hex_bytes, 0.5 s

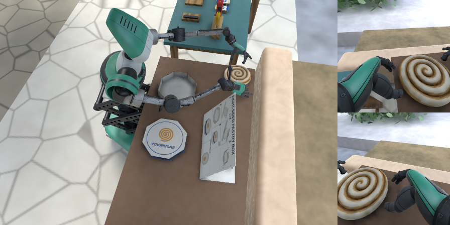R 389 1357 1027, 9 82 57, 97 6 -24, 65, tips 15 7 124, 24 87 126, 6 86 125, -18 144 97, -39 124 85. L 422 1358 1248, -9 82 -57, -100 -7 6, 64, tips 15 -7 125, 23 -87 126, 7 -86 125, -17 -145 97, -38 -123 85. Base. Camera 1405, -4 85 53, 100 5 0

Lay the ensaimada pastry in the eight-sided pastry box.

7ED80696780080080052D8008008008008008008008008008008008008008008007F47F6963800800800548800800800800800800800800800800800800800800800800800800
